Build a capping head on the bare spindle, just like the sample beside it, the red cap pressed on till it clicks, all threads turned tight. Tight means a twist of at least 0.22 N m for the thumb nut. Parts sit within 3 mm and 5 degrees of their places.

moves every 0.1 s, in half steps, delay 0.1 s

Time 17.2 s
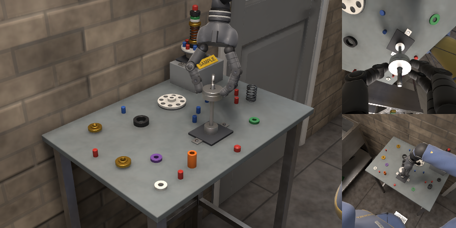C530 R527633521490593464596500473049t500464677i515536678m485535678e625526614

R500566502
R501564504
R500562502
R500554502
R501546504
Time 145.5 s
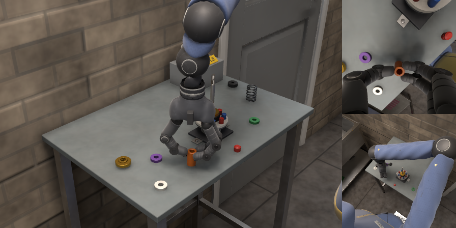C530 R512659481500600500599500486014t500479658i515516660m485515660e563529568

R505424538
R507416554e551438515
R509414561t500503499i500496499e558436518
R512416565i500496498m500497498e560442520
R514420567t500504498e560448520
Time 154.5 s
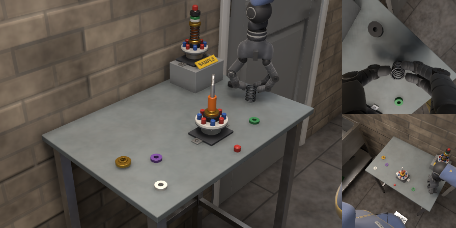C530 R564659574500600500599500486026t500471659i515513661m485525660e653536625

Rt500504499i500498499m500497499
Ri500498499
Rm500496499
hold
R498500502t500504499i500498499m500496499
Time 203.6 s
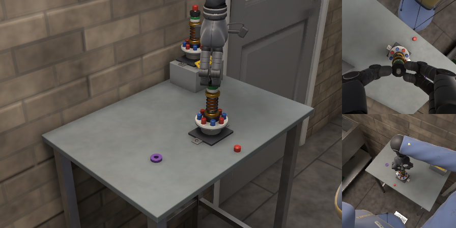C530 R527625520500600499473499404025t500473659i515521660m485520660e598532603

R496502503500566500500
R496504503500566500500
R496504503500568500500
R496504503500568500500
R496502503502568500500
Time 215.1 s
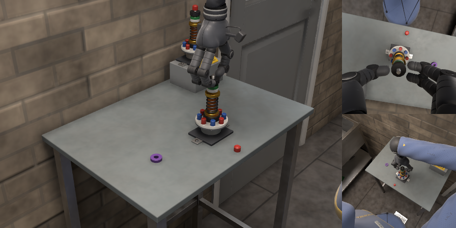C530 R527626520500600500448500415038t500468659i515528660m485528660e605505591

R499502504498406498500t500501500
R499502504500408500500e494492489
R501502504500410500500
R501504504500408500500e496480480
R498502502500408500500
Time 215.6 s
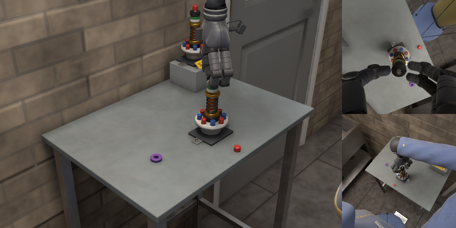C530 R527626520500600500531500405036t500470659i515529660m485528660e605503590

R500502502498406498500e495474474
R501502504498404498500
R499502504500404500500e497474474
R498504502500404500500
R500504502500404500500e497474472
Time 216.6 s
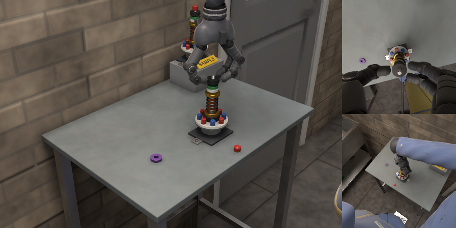C530 R527626520501600500585500552036t500470659i515529660m485528660e607492581

R500502502498404500500e498472468
R500502502498404500500
R501502504500404500500
R501504504500404500500e496476468
R499502504498406498500
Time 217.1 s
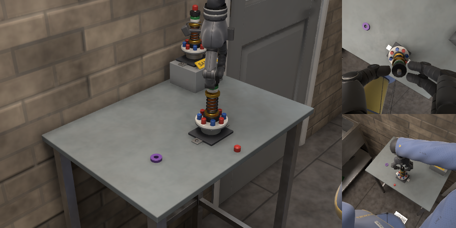C530 R527626520500600500513500599036t500470659i515529660m485528660e608486576

R498502502498404498500e498474466
R498504502498404500500
R500502502500404500500
R501502504500420500500e498476466
R501502504500458500500
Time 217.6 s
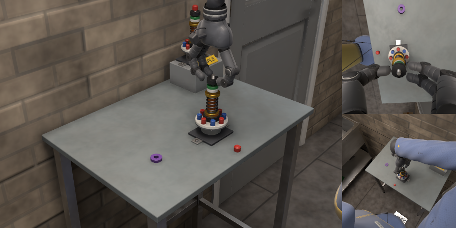C530 R527626520500600500431500572036t500470659i515529660m485528660e609481569

R499502504500488500500
hold
hold
R500504502498504500500t500505500i500495500m500495500
R501504504498506500500
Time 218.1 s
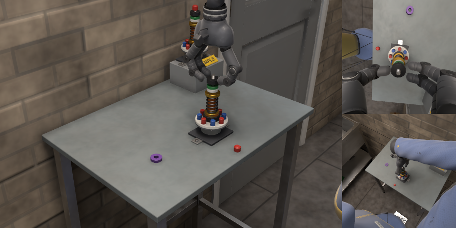C530 R527626520500600500423500564036t500470659i515529660m485528660e609479567

R501504504500508500500t500500499i500495500
R499504504500508500500t500498500i500495500m500495500
R499504504500508500500i500495500m500495500
R499502504500514500500i500495500m500501500
R500502502500546500500i500498500m500502500
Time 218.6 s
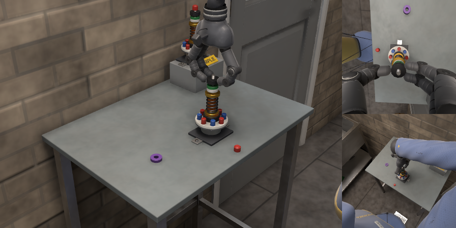C530 R527626520500600500428500570029t500470659i515521660m485522660e609480568

R500504502500580500500t500505499i500499499m500498499e492512510
R501504504500596500500t500507497i500497497m500494498
R501502504500600500500t500509496i500495497m500492497e492514514
R501502504500598500500t500507497i500494497
R502502502500600502500t500508497i500493497m500493497
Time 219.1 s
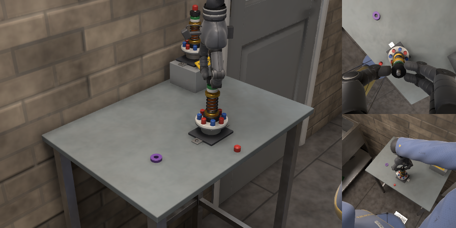C530 R527626520500600500497500600027t500472658i515521660m485522660e608484573

R500502502500600502500e492514510
R500502502500598500500m500492497
R500502502500598500500
R500502500500598500500e492516510
R500502500500600500500
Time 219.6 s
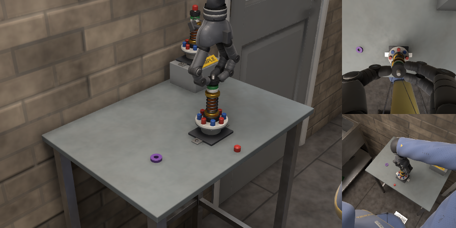C530 R527626520500600500578500562026t500473659i515520660m485522660e608490580

R500502500500598500500e489514506
R498502500500598502500
R498502500500598502500
R498502500500598500500e489514506
R496502501500598500500
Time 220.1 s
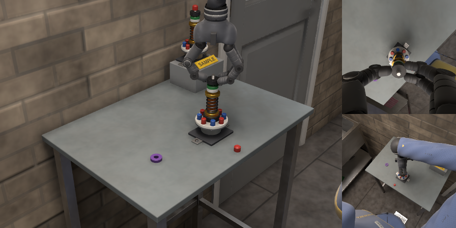C530 R527626520500600499597500475026t500473659i515520660m485522660e607496585

R496502501502598502500
R496502501502598502500e486512502
R496502501500598500500
R496502503500600500500e488512502
R494502503500598502500
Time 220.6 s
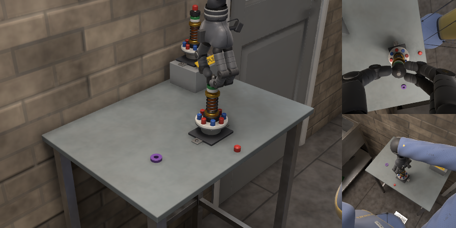C530 R527626520501600500538499408026t500473659i515521660m485522660e606502589

R494502503502598502500e486510500
R494502503500600500500
R494502503500598500500e486510499
R495500505502598500500
R495500505502598500500
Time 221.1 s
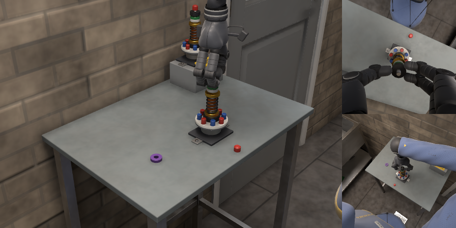C530 R527626520500600500449500414026t500473659i515521660m485522660e605507593

R497502505500598500500e488512500
R497502507500598500500
R497500507502598500500e487508498
R497500507500596500500
R499500506500586500500e489508498
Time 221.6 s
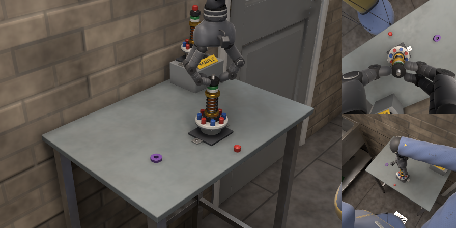C530 R527626520500600500401500488026t500472659i515520660m485522660e603512595

R499500506500552500500
hold
R501500506500502500500
hold
R501502504
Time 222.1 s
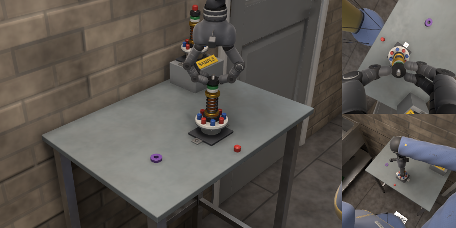C530 R527626520500600500402500521026t500472659i515520660m485522660e603514596

hold
hold
hold
R500502502500500500500
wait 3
R500502502500500500500
hold
hold
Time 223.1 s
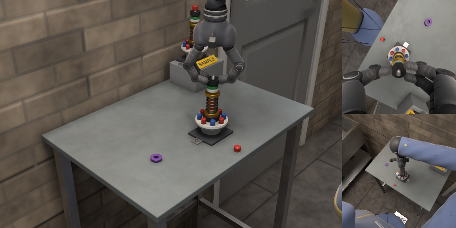C530 R527626520500600500402500521026t500472659i515520660m485522660e602514596

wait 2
R501502504500496500500t500504498i500497499m500496498e496484487
R499500506498484498500t500501500i500499500m500499500e498474480
R499500506498454498500t500498500i500502500m500502500
R499502506500422500500t500497500i500503500m500503500e496474480
R499502504500408500500t500496500i500505500m500505500
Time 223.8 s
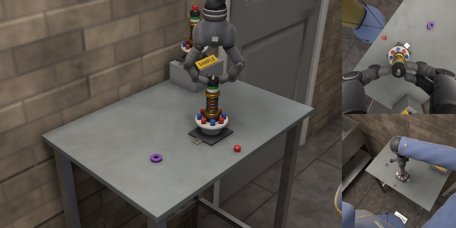C530 R527626520500600500400500505028t500471659i515521661m485523661e603511595

R501502504500404498500t500496500i500507500m500506500e496474476
R501504504500404498500t500499500m500504500
R500502502498406500500t500502499e498474478
R498502502498404500500
R498502502500404500500e496474476
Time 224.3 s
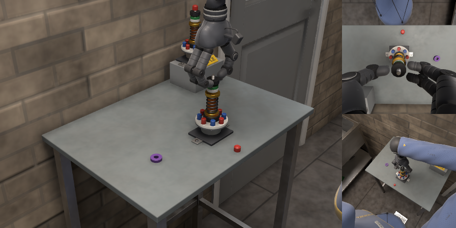C530 R527626520500600500433500426038t500468659i515528661m485529661e605506592

R499504504500406498500t500501500
R501502504500406498500m500500499e496474476
R501502504498406500500
R500502502498406500500e498472476
R501504504500404500500
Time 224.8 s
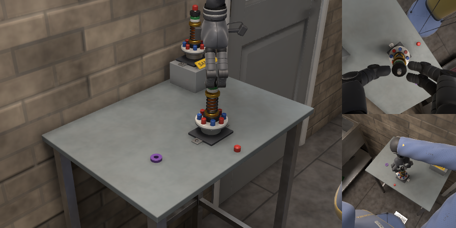C530 R527626520500600500515500401036t500470658i515529661m485528660e606501588

R498502502500404500500e497472472
R498502502500404498500
R499502504500404498500e497474472
R498502502498406500500
R501502504498406500500e500474476
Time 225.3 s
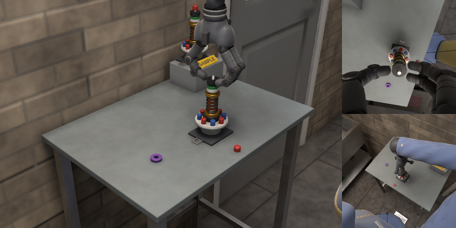C530 R527626520501600500587500451036t500470658i515529661m485529660e606495584

R501502504498406500500
R501502504500406500500e499472470
R500504502500406500500
R498502502500404500500e496474468
R499502504498404498500
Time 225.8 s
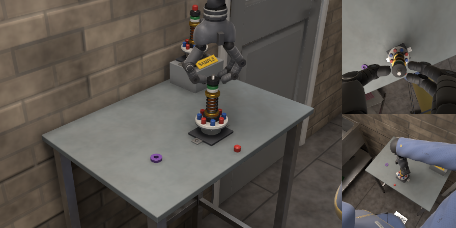C530 R527626520500600500593500536036t500470658i515529661m485529660e608490579

R501502504498404498500e498472468
R501504504498402500500
R498502502500400500500
R498502502500400500500e498474464
R498502502498400500500
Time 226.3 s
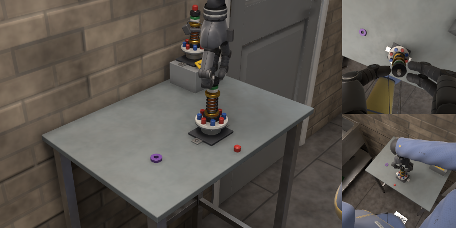C530 R527626520500600500527500596036t500470658i515529661m485529660e608484573

R501502504498400500500e502472463
R501502506498402500500
R500502502500400500500
R501504504500412498500e495476462
R500504502500450498500
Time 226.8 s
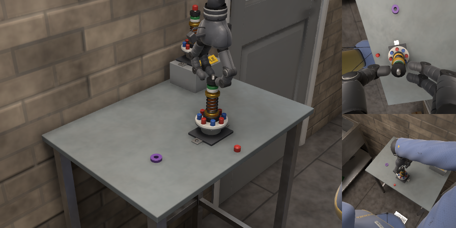C530 R527626520500600500439500579036t500470659i515529661m485529660e609478567

hold
R499502504
hold
hold
R500504502498504500500t500502500i500498499m500499500
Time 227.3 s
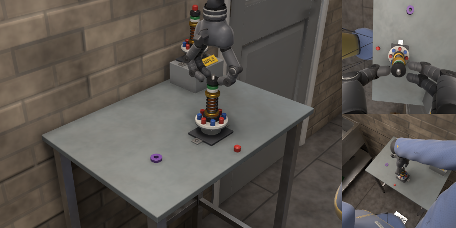C530 R527626520500600500423500564036t500470659i515529661m485529660e609477564

R500504502498506500500t500505500i500494499m500495500
R499504504500508500500
R499502504500508500500t500499500i500495500m500495500
R499502504500508500500i500495500m500495500
R499504504500514500500i500495500m500495500
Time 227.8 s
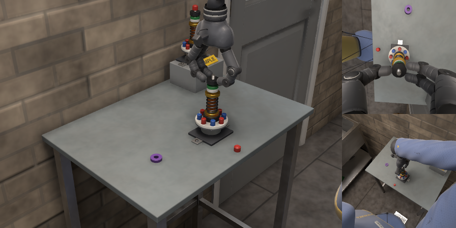C530 R527626520500600500427500568029t500472659i515523660m485524660e609477565

R498504502500546500500i500495500m500495500
R500504502500580500500t500502500i500499500m500499500e494510509
R500504502500596500500t500506498i500499499m500498498
R502502502500598500500t500509497i500497498m500496498
R500504502500598500500i500495497m500494497e492514514
